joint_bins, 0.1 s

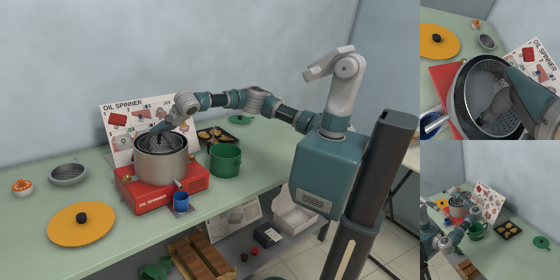R joints 98 4 -85 80 68 -80 61, 575 179 954, -7 -1 -100, 95 29 -6, 96, tips 14 -16 121, 23 123 116, 4 99 125, -14 123 114, -31 82 111. Torso joints 566. Base. Camera -86 820 1488, 50 -73 -46, -80 -59 6

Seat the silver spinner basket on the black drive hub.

127 130 129 129 130 131 120 255 128 128 128 128 128 128 128 128 128 128 128 128 128 128 128 128 128 128 128
